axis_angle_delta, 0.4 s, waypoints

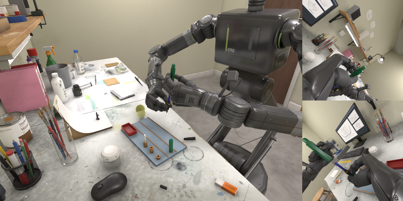R 507 -7 142, -8 97 -22, 100 9 3, 6, tips 15 36 125, 23 57 125, 7 56 125, -10 43 56, -22 42 51. L 507 27 271, -30 -94 14, -95 30 -7, 13, tips 15 -33 125, 24 -61 125, 6 -60 126, -10 -43 56, -22 -42 51. Base. Camera 898 478 511, -48 -73 -48, -82 57 -4

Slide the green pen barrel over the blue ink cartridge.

right position: 0.0 0.0 0.0; gripper: 0.0; thumb: 0.0 1.7 -0.6; index: -0.1 -0.7 -0.3; middle: -0.2 -1.0 -0.5; ring: 0.0 0.0 0.0; little: 0.1 -0.1 0.1
left position: 0.0 0.0 0.0; rotation: 0.05 1.00 -0.04 0.1; gripper: 0.0; thumb: -0.1 -0.9 -0.3; index: -0.1 0.3 -0.1; middle: 0.0 0.4 -0.2; ring: 0.0 0.1 0.1; little: 0.0 0.0 0.0
base: 0.0 0.0 0.0
